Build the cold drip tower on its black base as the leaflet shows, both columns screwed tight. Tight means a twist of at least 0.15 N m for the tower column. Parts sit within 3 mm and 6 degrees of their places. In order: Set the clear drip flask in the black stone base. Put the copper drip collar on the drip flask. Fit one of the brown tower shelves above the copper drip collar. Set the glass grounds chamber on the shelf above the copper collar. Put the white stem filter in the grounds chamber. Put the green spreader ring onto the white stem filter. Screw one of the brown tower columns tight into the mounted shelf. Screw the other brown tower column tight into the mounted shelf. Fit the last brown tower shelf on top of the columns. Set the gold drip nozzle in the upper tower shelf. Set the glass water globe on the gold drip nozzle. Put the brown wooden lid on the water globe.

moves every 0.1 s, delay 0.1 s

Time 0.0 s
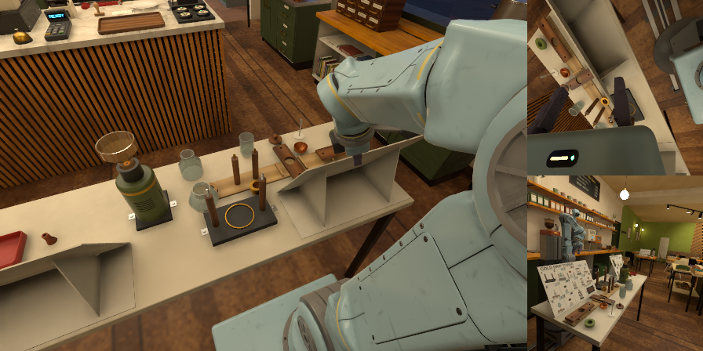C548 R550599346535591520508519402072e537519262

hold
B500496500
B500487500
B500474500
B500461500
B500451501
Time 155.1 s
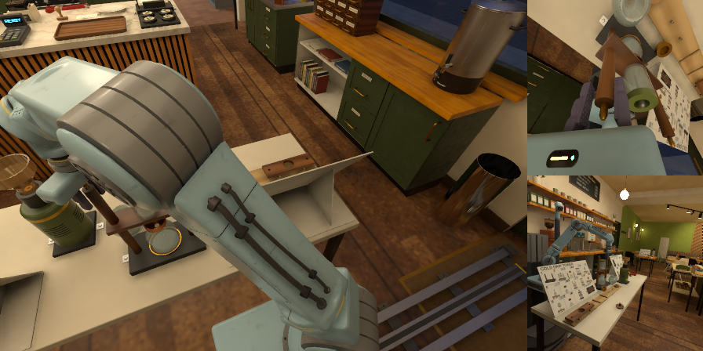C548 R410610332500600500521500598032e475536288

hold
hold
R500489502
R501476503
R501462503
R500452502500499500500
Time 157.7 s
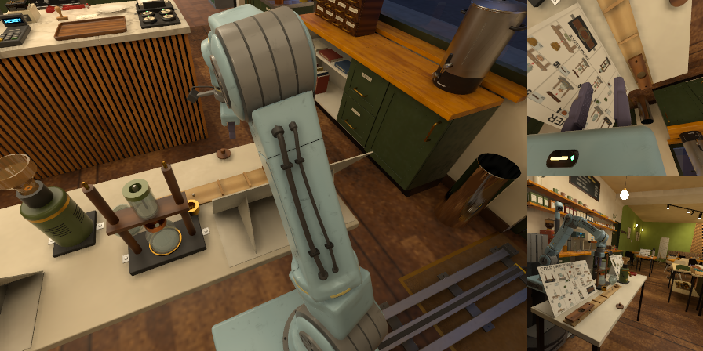C548 R479611391500600500486500599032e499533316

R539520533501495500500
R539519533501495500540
R539520532500495500500
R538521532500495500500
R536526531500495500500
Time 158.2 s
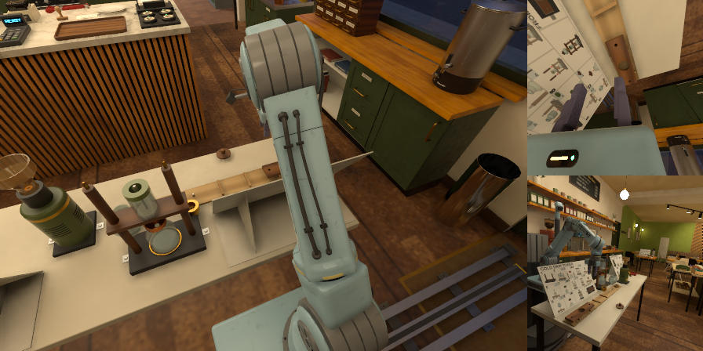C548 R501622409500600500476500597048e504541332

R533531528501495500500
R528538523501495500500
R522543518500494500500
R515548513500494500500
R510548508501495500500
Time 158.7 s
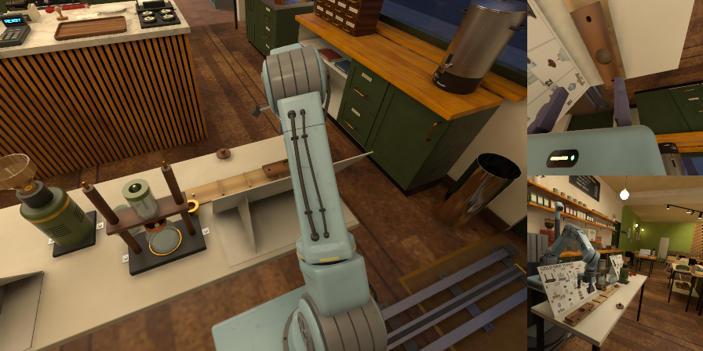C548 R517642422500600499466501594072e512555348

R505540503501497500500
R501528501500498500500
R500515500
hold
hold
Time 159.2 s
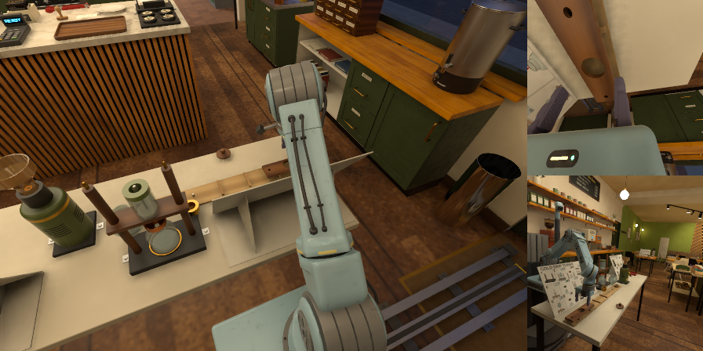C548 R519658424500600500461500592072e513564355

hold
R501511498
R502523497
R503528497
R502525497
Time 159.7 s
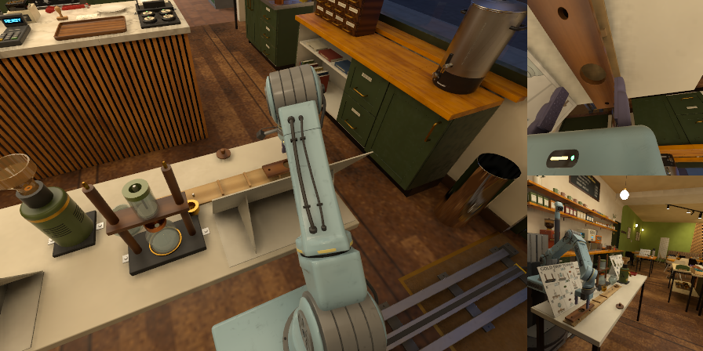C548 R519665423500600500461500592072e513566357

R502520497
R501514498
R501507498
hold
R500500500
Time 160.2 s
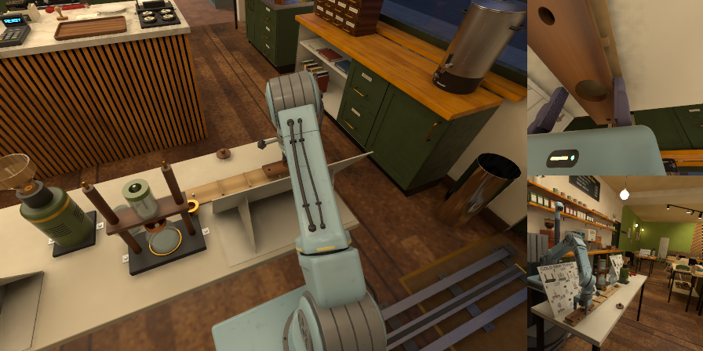C548 R520673422500600500461500592072e513570359

R500500500500500500460
R500500500500500500460
R500500500500500500460
R500500500500500500460
R500500500500500500490
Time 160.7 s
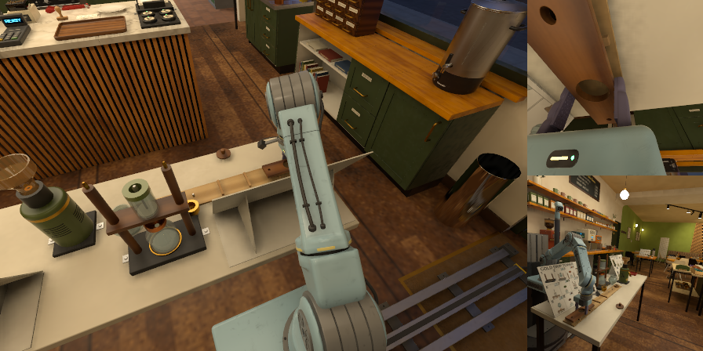C548 R520673422500600500462500592057e513570359

R500500500500500500490
R500500500500500500490
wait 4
R500486500
R500471500
R500457500
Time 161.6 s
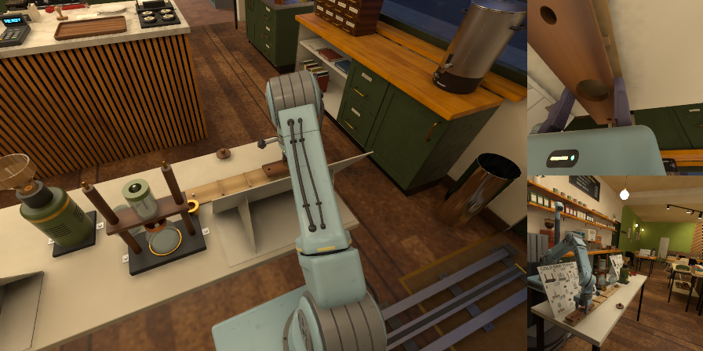C549 R520671422500600500462500592057e513569358

R500450501
R499445501
R499445500
R500446500
R500445500
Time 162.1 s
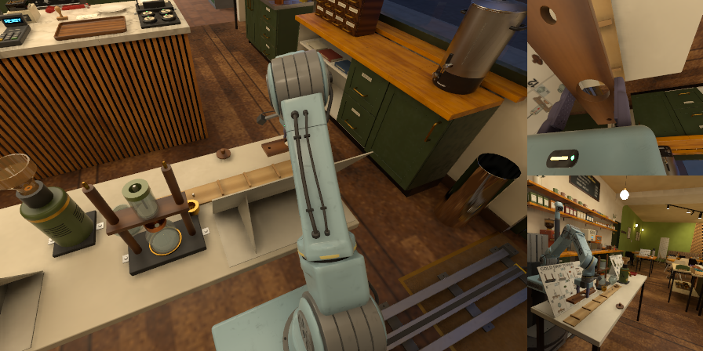C548 R520644422500600500462500592057e514556350

R498445499
R494446496
R487450490
R479455483
R471463477
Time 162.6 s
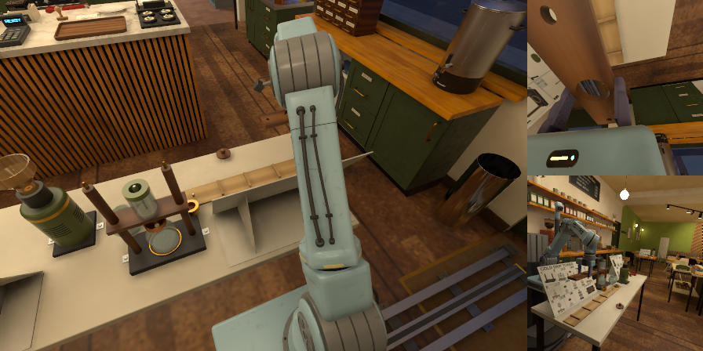C548 R517614420500600500462500592057e514546340

R465472472499499501500
R461481469
R460487467500500500500
R458491465
R458492465
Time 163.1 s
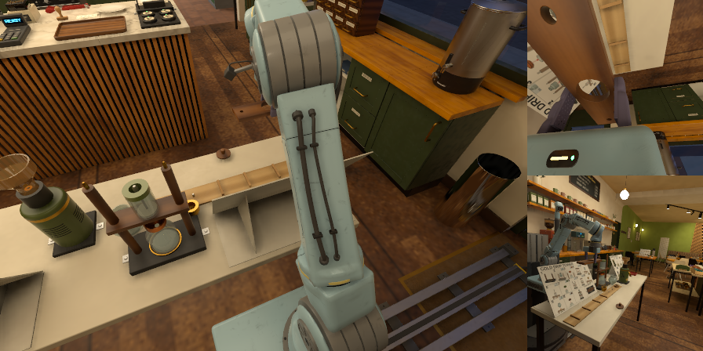C548 R498600404499600500461500592057e508536325

R459492466
R458492466
R457492465
R458492466
R458492466499499500500
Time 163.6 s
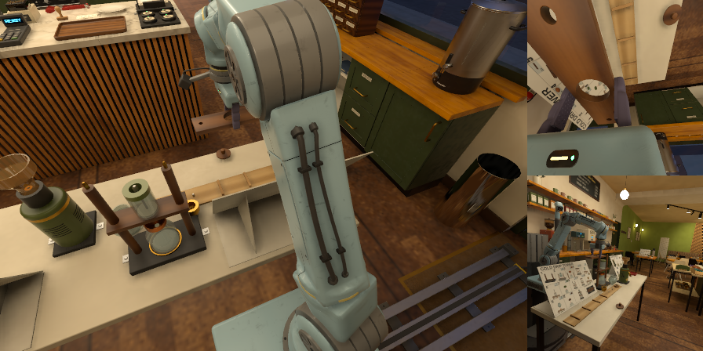C548 R475596385499600500461499592057e503530310

R459492466
R458493466
R458492465
R458492466
R459492466
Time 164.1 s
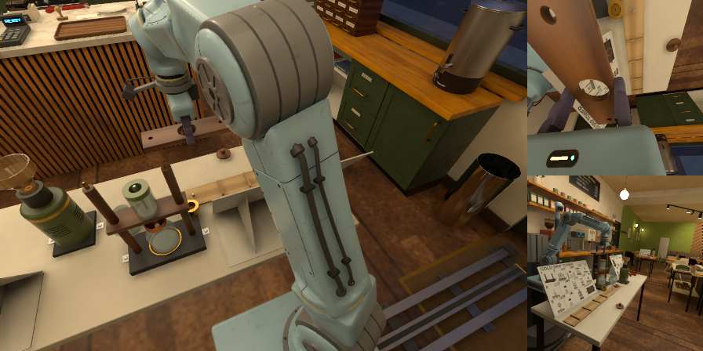C548 R451592366499600500461500592057e498528301

R457493465
R459493466
R462499469
R467506473
R480515485
